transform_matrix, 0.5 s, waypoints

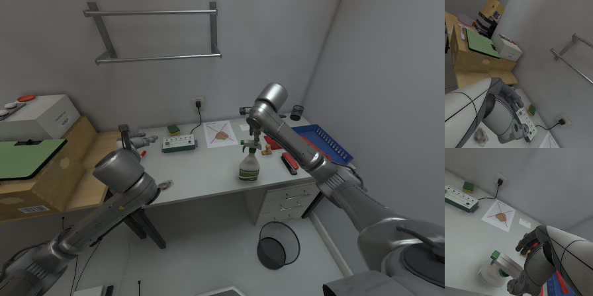R 643 -260 1018, -13 3 -99, 96 -24 -14, 61, tips 12 12 134, 25 89 136, 7 90 136, -12 90 132. L 627 153 1097, 78 -51 -37, -46 -86 21, 34, tips 14 -25 134, 25 -75 135, 6 -76 135, -11 -77 131. Base. Head -11 43. Camera 137 -17 1465, 71 -15 -68, -20 -98 0
right matrix: 0.243 0.961 -0.132 0.643 0.970 -0.241 0.033 -0.260 0.000 -0.136 -0.991 1.018; gripper: 0.061; thumb: 0.012 0.012 0.134; index: 0.025 0.089 0.136; middle: 0.007 0.090 0.136; ring: -0.012 0.090 0.132
left matrix: 0.421 -0.465 0.779 0.627 -0.008 -0.861 -0.509 0.153 0.907 0.208 -0.366 1.097; gripper: 0.034; thumb: 0.014 -0.025 0.134; index: 0.025 -0.075 0.135; middle: 0.006 -0.076 0.135; ring: -0.011 -0.077 0.131
base: 0.000 0.000 0.000
head: -0.200 0.749

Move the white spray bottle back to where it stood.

right matrix: 0.243 0.969 -0.044 0.634 0.970 -0.243 0.011 -0.278 0.000 -0.045 -0.999 1.075; gripper: 0.070; thumb: 0.011 0.008 0.134; index: 0.025 0.093 0.136; middle: 0.007 0.094 0.136; ring: -0.012 0.094 0.132
